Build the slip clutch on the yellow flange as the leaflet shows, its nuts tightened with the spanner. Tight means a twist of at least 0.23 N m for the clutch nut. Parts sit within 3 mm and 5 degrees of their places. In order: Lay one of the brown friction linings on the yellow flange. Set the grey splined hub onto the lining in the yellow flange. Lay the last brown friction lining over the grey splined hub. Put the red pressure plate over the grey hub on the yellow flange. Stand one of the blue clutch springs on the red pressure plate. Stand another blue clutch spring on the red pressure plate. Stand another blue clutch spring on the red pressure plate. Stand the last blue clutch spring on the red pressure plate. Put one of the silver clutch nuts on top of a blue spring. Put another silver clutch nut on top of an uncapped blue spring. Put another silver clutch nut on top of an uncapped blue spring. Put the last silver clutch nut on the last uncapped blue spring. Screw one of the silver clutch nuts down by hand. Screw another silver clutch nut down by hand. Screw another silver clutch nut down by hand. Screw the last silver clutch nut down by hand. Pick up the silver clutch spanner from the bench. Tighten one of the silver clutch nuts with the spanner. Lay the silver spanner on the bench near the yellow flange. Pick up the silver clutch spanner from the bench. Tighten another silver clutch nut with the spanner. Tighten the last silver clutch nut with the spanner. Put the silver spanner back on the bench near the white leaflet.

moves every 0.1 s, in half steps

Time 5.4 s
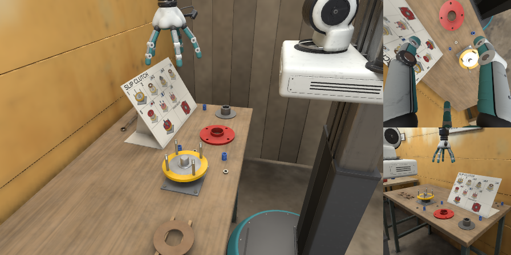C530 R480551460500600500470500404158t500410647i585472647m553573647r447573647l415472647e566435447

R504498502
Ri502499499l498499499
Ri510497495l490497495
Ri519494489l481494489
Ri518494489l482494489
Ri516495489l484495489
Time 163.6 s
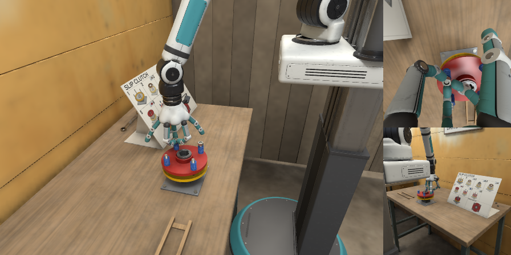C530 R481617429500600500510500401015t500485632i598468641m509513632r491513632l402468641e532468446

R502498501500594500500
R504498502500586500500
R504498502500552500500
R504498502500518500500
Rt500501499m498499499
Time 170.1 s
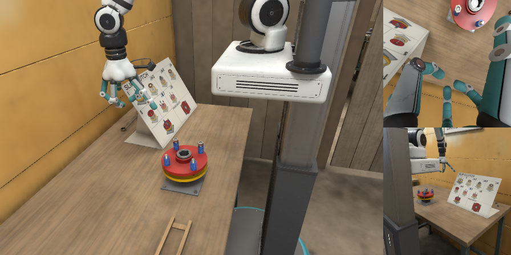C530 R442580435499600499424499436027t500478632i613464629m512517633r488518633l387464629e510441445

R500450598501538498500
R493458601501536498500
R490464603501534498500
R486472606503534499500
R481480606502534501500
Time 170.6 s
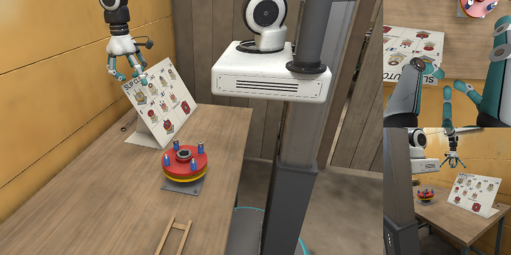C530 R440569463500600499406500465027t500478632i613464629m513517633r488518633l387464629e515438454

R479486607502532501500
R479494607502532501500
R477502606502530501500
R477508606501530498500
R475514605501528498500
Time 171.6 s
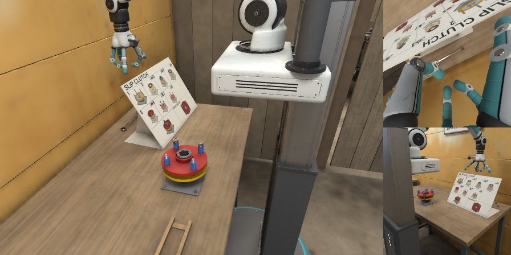C530 R426577519501600499402501519027t500478632i613464629m512517633r488518633l387464629e497455479

R489554592502520501500
R494562587501518503500
R497566582501516503500
R501572578502516501500
R507576575502514501500
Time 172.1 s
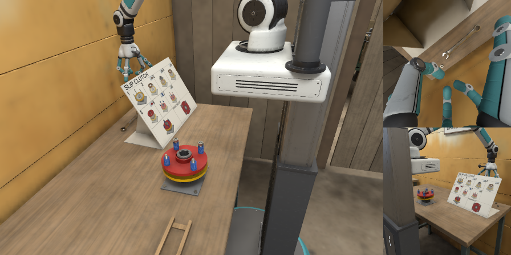C530 R423595543501600499406501535027t500478632i613464629m512517633r488518633l387464629e490472494

R513582568502512501500
R519584562502510501500
R524586556502508501500
R528584549
R528576540502502501500
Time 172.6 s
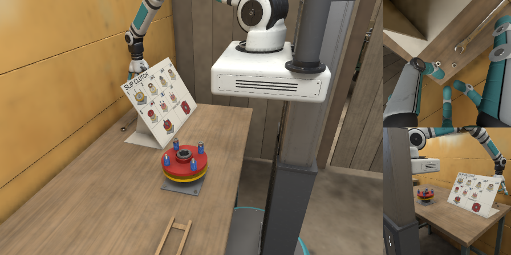C530 R428618560501600499410501543027t500478632i613464629m512517633r488518633l387463629e488493506

R529566531502504501500
R524552522
R519540515
R512520507
hold
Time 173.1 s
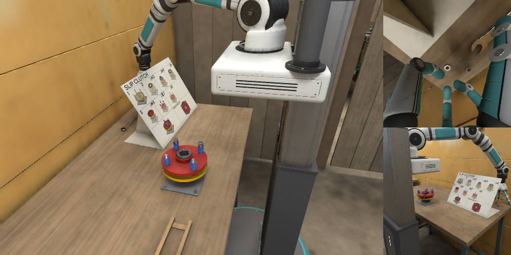C530 R433632566500600499410501545027t500478632i613464629m512517633r488518633l387463629e489503511

R501498498
hold
R501500498
R501508498
R501522498
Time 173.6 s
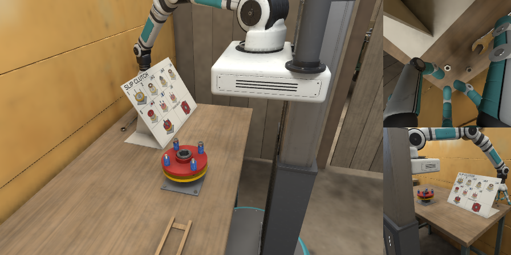C530 R433633566500600500411501545027t500478632i613464629m512517633r488518633l387463629e489504511

R500536500502498501500
R498544499502496501500
R498544499
R501540498
R501532498
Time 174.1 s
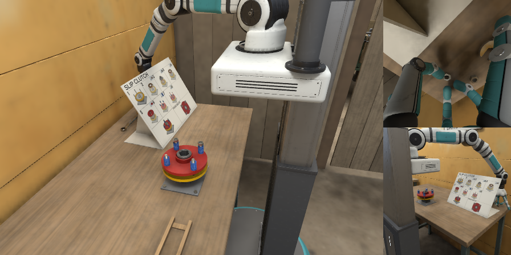C530 R433644566500600500410500543027t500478632i613464629m512517633r488518633l387463629e487514512

R501522498
R501510498
hold
Rm500501501
hold
Rt500501501m499500501r500499501
Rt500504501m497497501r502496501
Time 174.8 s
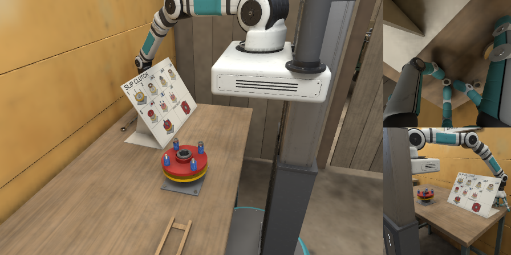C530 R433647566500600500410500543026t500479632i613464629m512516632r488517632l387463629e487517512

hold
Rt500505500m497496500r503496500
Rt500505500m497496500r503496500
Rt500505500m497496500r503496500
R505502496t500500499m500500499r501500500
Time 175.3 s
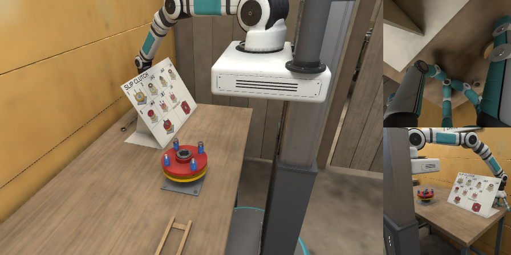C530 R432647566500600501410500543015t500485633i613464629m509512633r490513633l387464629e487517512

Rt500502498i497501503m499498498r502498498l503501503
Ri495501504l506502505
R504500497t500503498i494502505m498497498
R504496497i494502505m498498499l506502505
R504492497i495502504l506502505
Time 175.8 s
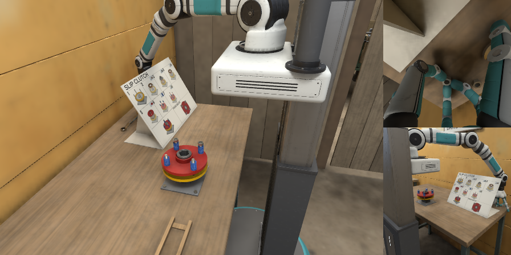C530 R433647566500600500410500543015t500484632i608465633m509512632r491513633l393465634e487517512

R503486499i495502504l506502505
R501478498i494502504l506502504
R501472498
R498462495i496501503r502497498
R494452490i497501502l502501501
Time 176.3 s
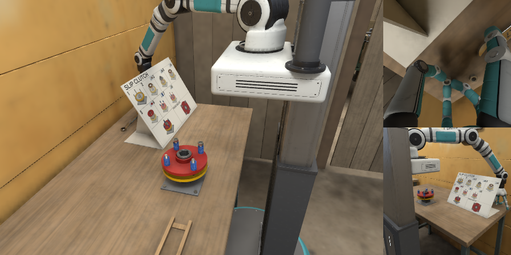C530 R433641566500600500410500543015t500485632i601468638m509512633r491513633l401468640e488511512

R486438483500502500500
R482426474i497501502
R480412466498504499500
R481406460498506499500
R482404454500508500500
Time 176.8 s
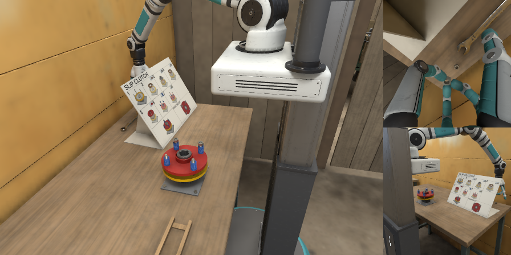C530 R428620559500600500411500546015t500484632i598469641m509512633r491512633l402469640e487493506

R484406450500508500500
R485406444498508499500
R487410441498510499500
R489412437500510500500
R492414434500510500500
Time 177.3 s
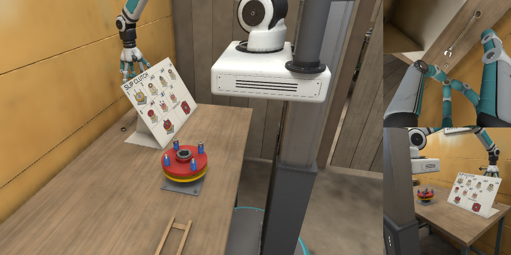C530 R423596543500600501416499554015t500484632i597469641m509512633r491512633l402469640e490472494

R495418429498512499500
R497422426498514499500
R500428420498514499500
R502432417498514499500
R505440412498516499500
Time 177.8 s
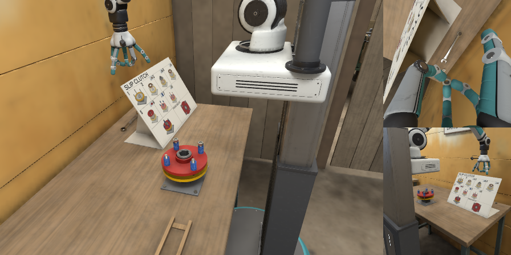C530 R423575522500600500423500564015t500484632i597469641m509512633r491512633l402469640e497456480

R509446407500516500500
R514456403500518500500
R516466399498520499500
R518480399498520499500
R523490399497520501500
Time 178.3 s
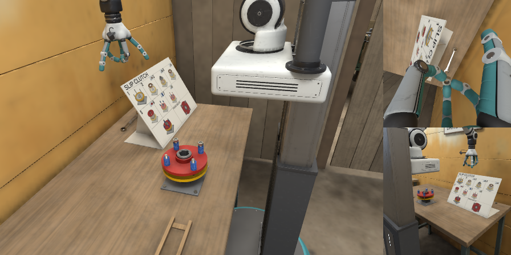C530 R426565495500600501436500576015t500484632i597469641m509512633r491512633l402469640e505445466

R527504399497520501500
R529518400500520500500
R529534404500520500500
R530544411498522499500
R530556419498520499500
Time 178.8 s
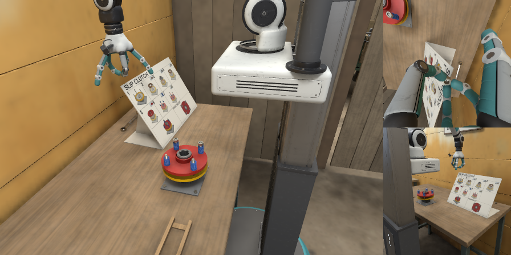C530 R433572468500600501452499588015t500484632i597469641m509512633r491512633l402469640e509441456

R529566425497520501500
R528574431497520501500t500502499m498497497
R528580440499518502500
R526586448500516500500
R521588457500516500500
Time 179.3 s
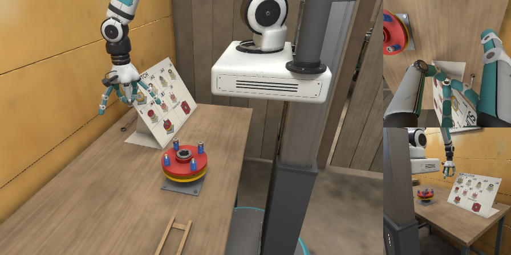C530 R440593450500600501468499595014t500484633i597469641m509512632r491512633l402469640e499447450

R518582467499514502500m498498499
R513572475499512502500
R511556483497510501500
R507542490497506501500
R505520496
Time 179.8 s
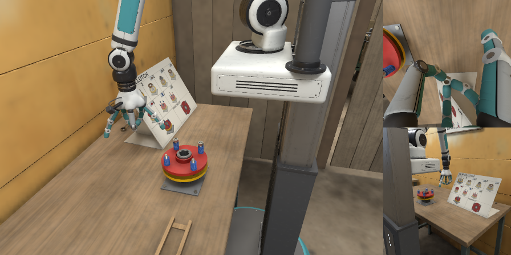C530 R443612444500600500478500598015t500484633i597469641m509512632r491512633l402469640e487457446

R504504500
R504498502
hold
R502498501 B499499500
B492495500
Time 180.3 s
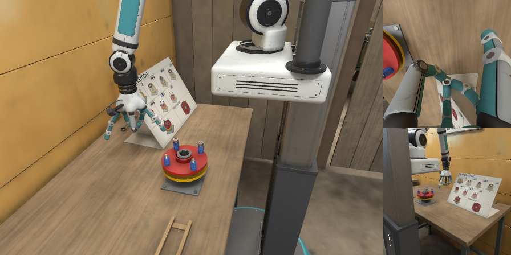C530 R443613443500600500479500598015t500484633i597469641m509512632r491512633l402469640e487458446

B479489500
B465482500
B457477500
B457476500
B464480500
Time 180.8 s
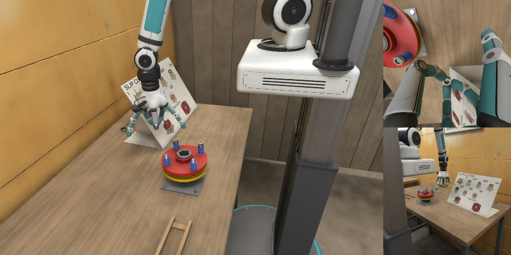C530 R464612448500600500479500598015t500484633i597469641m509512632r491512633l402469640e507457450

B476487500
B490495500
hold
hold
hold
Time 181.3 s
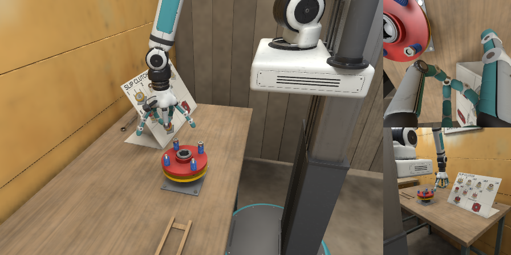C530 R470613449500600500479500598015t500484633i597469641m509512632r491512633l402469640e514458452

hold
R506494501
R506488489500502500500
R503482477500504500500
R506478460502508501500
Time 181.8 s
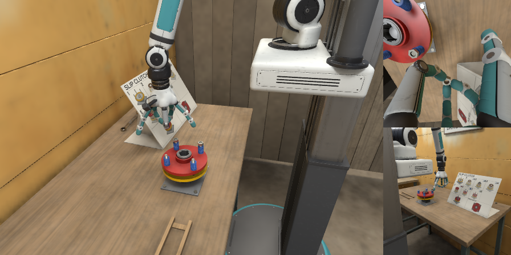C530 R470610446500600500480500598015t500484633i597469641m509512632r491512633l402469640e515456450

R508478443500512500500
R509478425500516500500
R511484413500520500500
R512492406500522500500
R511500408498522499500
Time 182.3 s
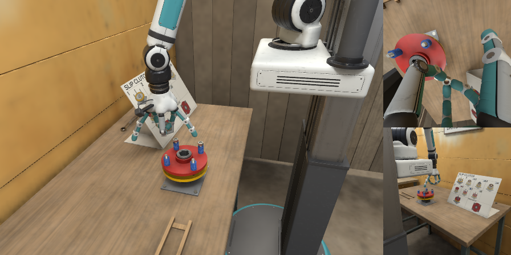C530 R472606425500600501496499600015t500484633i597469641m509512632r491512633l402469640e520454439

R510510419498518499500
R508518431499514502500
R508522452499510502500
R506522472497508501500
R504514488
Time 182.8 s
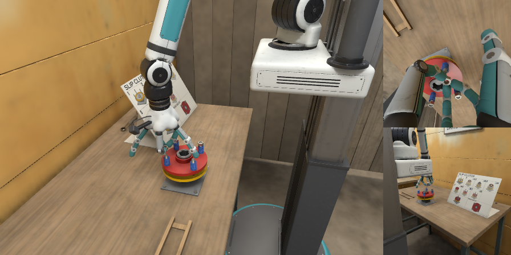C530 R474611409500600500509500600015t500484633i597469641m509512632r491512633l402469640e518459429

hold
hold
hold
R502508501
R503518499
